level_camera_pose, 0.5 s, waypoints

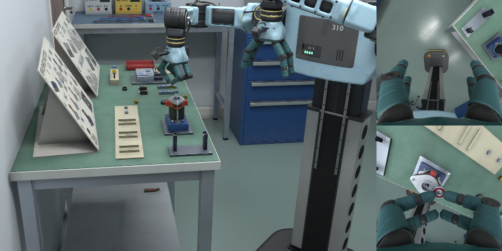R -36 513 1531, -1 100 1, -61 -2 79, 11, tips 19 -13 109, 19 14 109, -19 8 107, -19 -9 107. L 228 384 1309, 0 100 0, -80 0 60, 112, tips 19 66 131, 19 -66 131, -19 -66 131, -19 66 131. Base. Camera 657, 1 40 92, 100 -2 0
R491628633499600501439498579011t500500500i500500500m500500500r500500500 L557596577500600500420500560112t500500500i500500500m500500500r500500500 B500500500

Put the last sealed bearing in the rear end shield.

R497636628499600500433499574000t500503498i500494496
